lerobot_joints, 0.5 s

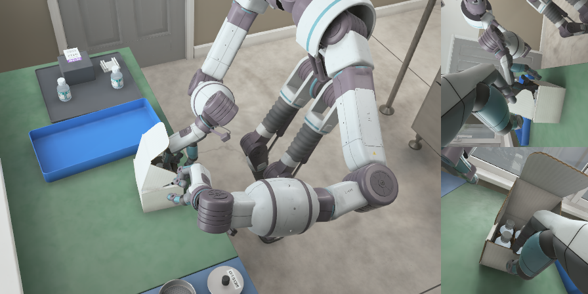R joints 53 -1 -57 112 -18 -107 71, 602 190 89, 17 13 -98, 94 -32 12, 10, tips 21 37 153, 23 79 155, 9 55 92. L joints 58 59 -26 91 127 -85 -126, 675 332 202, 44 -58 -68, 66 72 -19, 16, tips 21 -33 153, 23 -83 154, 9 -54 93. Torso joints 466. Base. Camera 1002 1073 1234, -36 -58 -73, -87 48 5
{"right_j1.pos": 53.1, "right_j2.pos": -0.9, "right_j3.pos": -56.9, "right_j4.pos": 111.5, "right_j5.pos": -17.7, "right_j6.pos": -106.9, "right_j7.pos": 71.1, "right_grip.pos": 8, "right_thumb_x.pos": 21.4, "right_thumb_y.pos": 36.8, "right_thumb_z.pos": 153.1, "right_index_x.pos": 23.2, "right_index_y.pos": 79.3, "right_index_z.pos": 154.6, "right_middle_x.pos": 8.8, "right_middle_y.pos": 54.5, "right_middle_z.pos": 92.3, "left_j1.pos": 58.5, "left_j2.pos": 58.9, "left_j3.pos": -25.6, "left_j4.pos": 91.2, "left_j5.pos": 127.0, "left_j6.pos": -85.1, "left_j7.pos": -126.0, "left_grip.pos": 13, "left_thumb_x.pos": 21.2, "left_thumb_y.pos": -32.5, "left_thumb_z.pos": 152.9, "left_index_x.pos": 22.8, "left_index_y.pos": -83.1, "left_index_z.pos": 154.4, "left_middle_x.pos": 8.6, "left_middle_y.pos": -53.9, "left_middle_z.pos": 92.5, "t1.pos": 466.0, "forward.pos": 0.0, "left.pos": 0.0, "turn_left.pos": 0.0}

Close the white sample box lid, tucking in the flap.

{"right_j1.pos": 56.3, "right_j2.pos": -1.0, "right_j3.pos": -57.4, "right_j4.pos": 113.0, "right_j5.pos": -15.1, "right_j6.pos": -110.6, "right_j7.pos": 71.7, "right_grip.pos": 9, "right_thumb_x.pos": 21.4, "right_thumb_y.pos": 35.3, "right_thumb_z.pos": 153.0, "right_index_x.pos": 23.1, "right_index_y.pos": 80.8, "right_index_z.pos": 154.5, "right_middle_x.pos": 8.8, "right_middle_y.pos": 54.2, "right_middle_z.pos": 92.8, "left_j1.pos": 58.4, "left_j2.pos": 58.8, "left_j3.pos": -25.7, "left_j4.pos": 91.1, "left_j5.pos": 127.0, "left_j6.pos": -85.1, "left_j7.pos": -126.0, "left_grip.pos": 13, "left_thumb_x.pos": 21.5, "left_thumb_y.pos": -32.2, "left_thumb_z.pos": 153.2, "left_index_x.pos": 22.8, "left_index_y.pos": -82.9, "left_index_z.pos": 154.7, "left_middle_x.pos": 8.5, "left_middle_y.pos": -54.2, "left_middle_z.pos": 92.3, "t1.pos": 466.7, "forward.pos": 0.2, "left.pos": -0.2, "turn_left.pos": 0.0}
